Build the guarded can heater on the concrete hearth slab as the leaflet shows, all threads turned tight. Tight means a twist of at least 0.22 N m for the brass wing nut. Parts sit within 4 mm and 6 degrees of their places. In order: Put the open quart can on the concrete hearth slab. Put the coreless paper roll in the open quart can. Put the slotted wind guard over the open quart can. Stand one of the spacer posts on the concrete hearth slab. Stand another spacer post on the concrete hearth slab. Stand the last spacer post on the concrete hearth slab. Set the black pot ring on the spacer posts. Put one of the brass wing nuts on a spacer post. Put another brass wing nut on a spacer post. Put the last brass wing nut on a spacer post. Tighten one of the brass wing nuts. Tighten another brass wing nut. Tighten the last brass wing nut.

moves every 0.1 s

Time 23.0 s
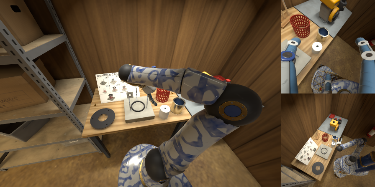C542 R529590354568566533538507408142t500418647i571541647m429541647e552541285

hold
R500498500
R500492500e500492500
R500484500e500483500
R500477500e500479500
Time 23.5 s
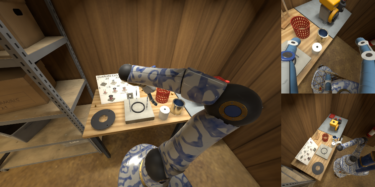C542 R529589354568566533538507408142t500418647i571541647m429541647e552542285

R500474500e500479499
R500476500e500480499
R500479500e500480500
R500480500e500480500
R500481500e500480500
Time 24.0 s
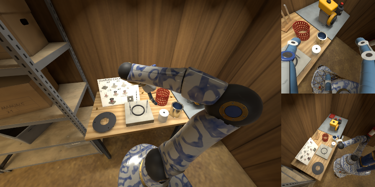C542 R529588354568566533538507408142t500418647i571541647m429541647e552542285

R500481500e500480500
R500481500e500480500
R500485500e500480500
R500492500e500485501
hold
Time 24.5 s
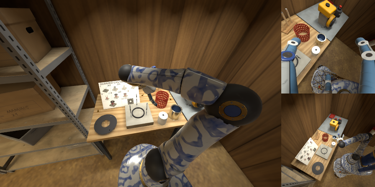C542 R529590354568566533538507408142t500418647i571541647m429541647e552541285

hold
hold
hold
R503502502504505503500t500501500i499500500m501500500e494497493
R505506504509512506500t500503500i498499500m502499500e489494487
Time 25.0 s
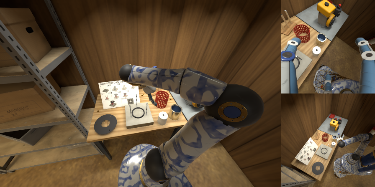C542 R529591355567567532532512406142t500419647i570541647m430541647e551540284

R508510505515519510500t500508503i490494504m510494504e489494490
R511513508520524513500t500502500i499499500m501499500e493496493
R513515509522526514500t500503501i496497502m504497502e495498495
R513515509522527515500t500510502i486492503m514492503e496498496
R512515508522527515500t500500499i501501499m499501499e497498496
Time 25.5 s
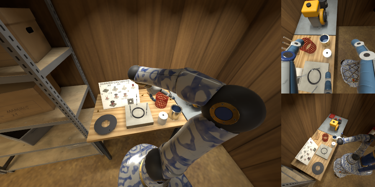C542 R536599359564572527480549415123t500429649i559534650m441534650e546538280

R513515508523528515500t500505501i494497501m506497501e497499496
R513515509523528515500t500494497i508505496m492505496e497499496
R513516509523528515500e498499496
R513516508523527515500t500495498
R513515508522527515500
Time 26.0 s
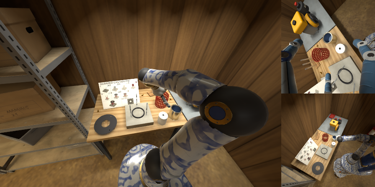C542 R543608364557578527430563467137t500423646i566538647m434538647e544537278

R513515508522528515500
R513516509522528514500
R513516509521529514500e490497500
R512515508520530514500e485497504
R512515509518531514500e476495507
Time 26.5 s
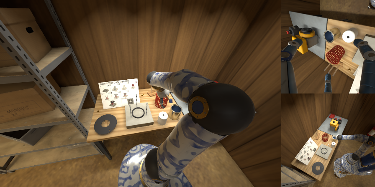C542 R550617369551581527416541535138t500423646i566539646m434539646e537535278

R512516509517532514500e475496511
R512516509517532513500e492500514
R513516510516532513500
R514517510516532514500
R514517509516532514500
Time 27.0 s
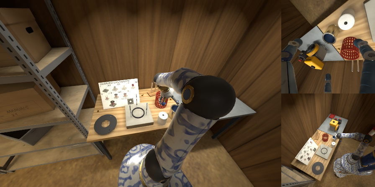C542 R557626374545586523450503586138t500423646i566539646m434539646e536536286

R513516508516533514500
R513516508516533513500
R513516509516533513500
R513516509516533513500
R513516508516532513500
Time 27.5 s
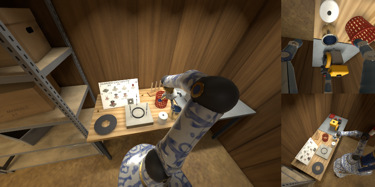C542 R564635378537590523514470594138t500423646i566539646m434539646e545540293

R513516508516533513500e507505508
R513516508514534513500e507506511
R513516508512534512500e515510512
R513516509511535511500e520513512
R513516509510535512500e523516512
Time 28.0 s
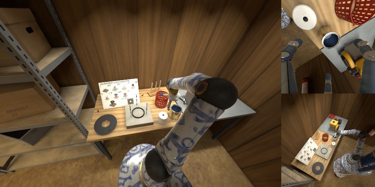C542 R571644383531592522574462555138t500423646i566539646m434539646e553545299

R513516509509536512500e521516512
R513516508509536511500e522517511
R513516508509536511500e520517510
R513516508509536512500e520518508
R513517509509536512500e518517507
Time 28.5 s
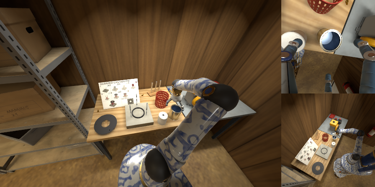C542 R578653388523596519597479487138t500423646i566539646m434539646e565554305

R513516509509535512500e519518506
R513516508509535511500e516517505
R513516508509536511500
R512515508509534511500
R511514507508531510500
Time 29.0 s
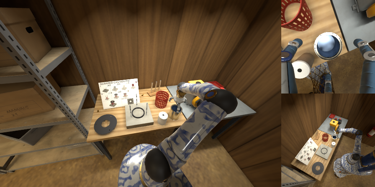C542 R585662393515597521569505428138t500423646i566539646m434539646e572563308

R508511504505524508500
R503508502503516505500
R501504501502508502500
hold
hold
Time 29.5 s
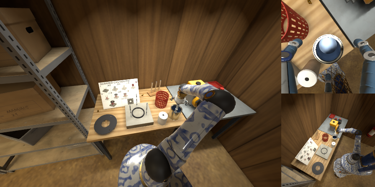C542 R586665394513597523552513415138t500423646i566539646m434539646e573565310

R501507501t500504500i497498500m503498500
R501514502t500510500i493495500m507495500
R501520502t500512500i490494500m510494500
R500524502t500510500i490494500m510494500
R500526501t500506500i490494500m510494500
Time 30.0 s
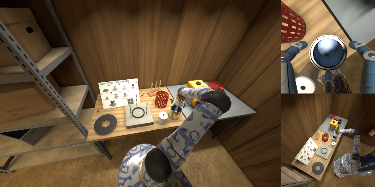C542 R587675395513597522552513415112t500436647i555532647m445532647e575569313

R500525500t500504500i495498500m505498500
R500519499t500505500i495498500m504498500
R499514500t500506500i499500500m501500500
R500508500t500499501i493496501m507496501
Rt500507501i482489500m518490500
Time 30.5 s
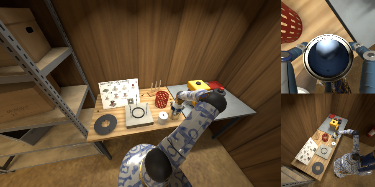C542 R587683395513597522552513416105t500439647i553530646m448530647e576574316

Rt500515500i472484497m528484497
Rt500519499i471485496m529484496
hold
Rt500517500
Rm529485496
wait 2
R499490500
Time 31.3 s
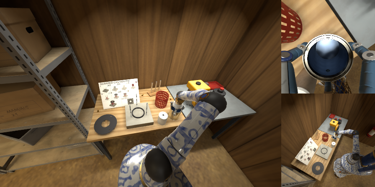C542 R587683395513597522552512415102t500440647i552529647m449529647e576574316

R499479500501499500500t500516500i472486497m528486497
R496466500500497500500
R493457500499494501500
R489452500499493501500
R487450500500493500500
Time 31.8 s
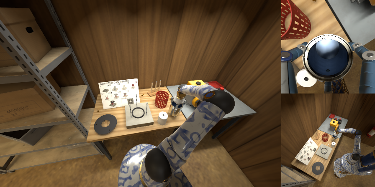C542 R583664395511597523558513420102t500441647i551529647m449529647e573565309

R482452500500492500500
R476456500499492501500
R470460500499492501500
R465463500500492500500
R461465499500492500500
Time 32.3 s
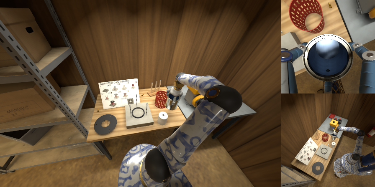C542 R569641395508597524570512429102t500441647i551529647m449529647e566554303

R459467499499492501500
R459467499499492501500
R458468500500492501500
R457471499500492501500
R456474499500492501500
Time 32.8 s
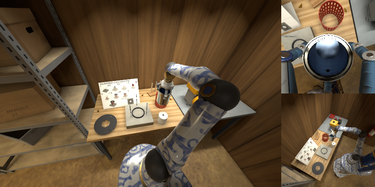C542 R546624394503597525580512441102t500441647i551529647m449529647e557547300

R454480499500491500500
R452486500500491500500
R450492500500492501500
R449496499500493501500
R448498499500492500500
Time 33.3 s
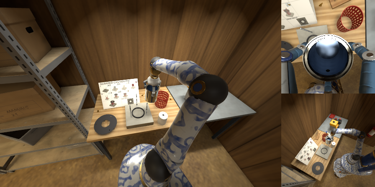C542 R520617393500597525588512454102t500441647i551529647m449529647e548544303

R448499499500492500500
R451500499500492501500
R456500499501493501500
R469502499501495500500
R482504499500497500500
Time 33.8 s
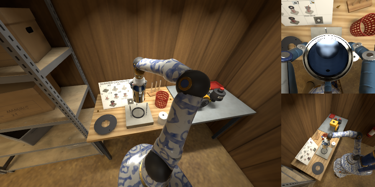C542 R495618393497597526593512466102t500441647i551529647m449529647e541545309

R492503500500498501500
Rm529487496
hold
hold
R500507502499500499500
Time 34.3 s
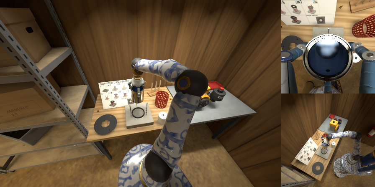C542 R493619393496597525594513467102t500441647i551529647m449529647e541545310

R499516503498500498500
R499528503498500498500
R499536501
R500542501
R500545500500500500500
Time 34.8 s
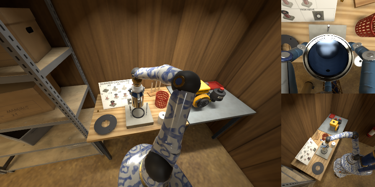C542 R493638394498597523594510467102t500441647i551529647m449529647e541550318

R500546499
R500545499
R500542499
R500537499
R500527499
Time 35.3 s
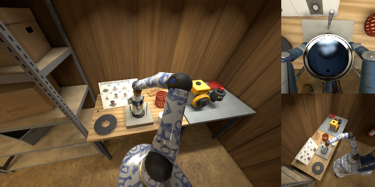C542 R493660394498597523594510467102t500441647i551529647m449529647e540557327

R500517500
R500508500
hold
hold
hold
hold
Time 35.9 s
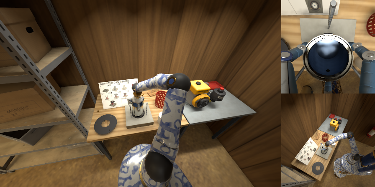C542 R493664394498597523594510467102t500441647i551529647m449529647e540559329

R501504499500500499500
R501509499
R501510500
R501509500
R500508499
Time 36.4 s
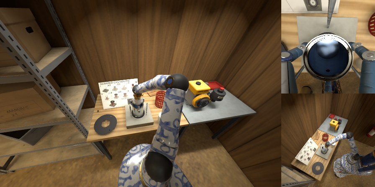C542 R493668394499597523594509467102t500441647i551529647m449529647e539560331

R499507500
R499504500
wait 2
R500500500t500511501i479490499m522491499
Rt500504500i493497500m507497500
R500499500t500499500i501500500m499500500
R500498500t500499500i501500500m499500500
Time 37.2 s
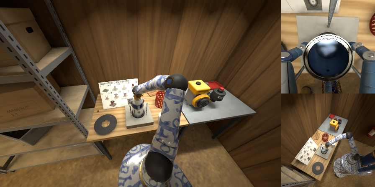C542 R493669394498597523594509467105t500439647i553530646m448530647e539561332

R500491500t500498500i501501500m499501500
R500482500t500498500i501501500m499501500
R500470500t500494500i504503500m495503500
R500460500t500491500i509505500m492505500
R500457500t500493500i507504500
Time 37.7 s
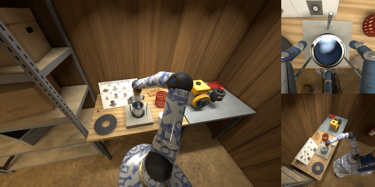C542 R493654394499597523594509467120t500431647i560534647m441534647e540556326

R500459500
R500468501i500501500
R500480501499500500500
R500490501
R500497500
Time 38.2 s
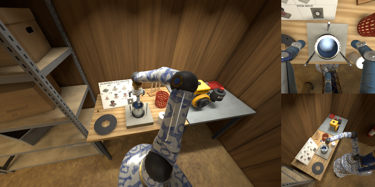C542 R493642394499597523594509467125t500430647i561535647m439535647e541551320

hold
hold
R509499498499502500500t500503500i498498500m502499500
R519498495498504500500t500506500i496497500m504498500
R532498491497506501500t500505500i496497500
R542499487496508501500i496498500m504498500
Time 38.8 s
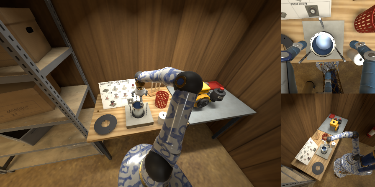C542 R501642392499598520592509461117t500434647i558533647m442534647e544550317

R548499486496509501500t500501500
R550500485495509501500t500498500m501499500
R549503486495509501500t500503501i492496501m507496501
R547507487495510501500t500501500i499500500m501500500e520503488
R543515487495510501500t500503500i496498500m504498500
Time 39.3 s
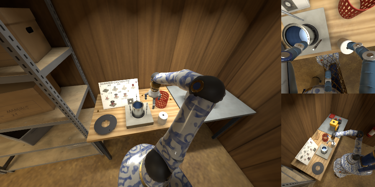C542 R528643384500599512583507445107t500436647i552530647m447531647e554549306

R539523489495509501500t500500499i503502499m497501499
R534531491495509500500i503501500
R531538491495510499500
R527540492495509499500m499501500
R524537493496508500500
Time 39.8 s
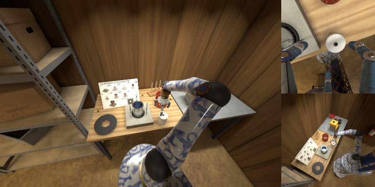C542 R546661378500600503572502431111t500436646i555532647m445532646e563556310

R518529494498506500500
R511519496499504499500
R505509498499502499500
hold
hold
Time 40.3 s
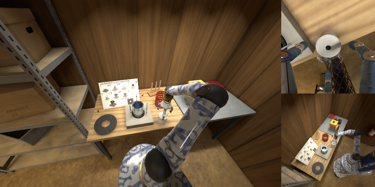C542 R552670376500600500567500426112t500436646i556532647m445532646e566560312

hold
hold
hold
R501506502t500506500i495498500m505497500
R502514504t500512500i491495500m510494500
R502521504t500512500i490494500m511494500
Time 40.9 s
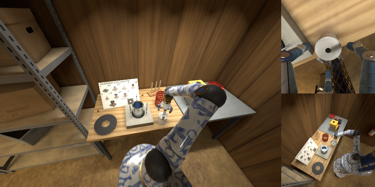C542 R553674377500600500567500426097t500445646i550529647m451528646e567562314

R501524502i490494500m511494500
R500520501i490494500m511494500
R499514500t500503500i491495500m504497500
R500508499t500505500i499500500m500500501
Rt500499500i496498500m504498500
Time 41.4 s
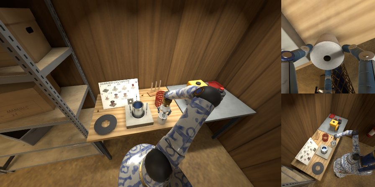C542 R553683378500600500567500426081t500450647i541524647m459524647e569567319

R500500500t500502500i493495499m509495499
Rt500502500i491494499m511494498
Rt500504500m509495499
Rm507496499
Ri492497499
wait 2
